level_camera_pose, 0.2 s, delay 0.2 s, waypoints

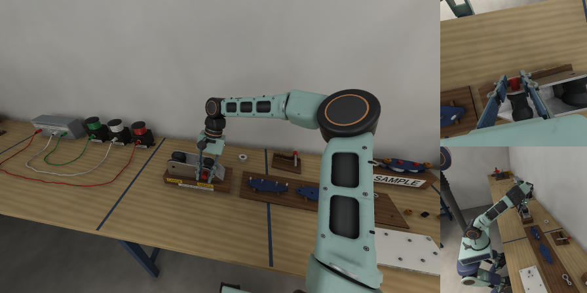R -63 517 441, -21 95 -25, -97 -16 18, 35. Base. Camera 616, 0 64 77, 100 0 0
R484629360479595475403484518035 B500500500

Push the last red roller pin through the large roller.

R484628360480595475403484518036
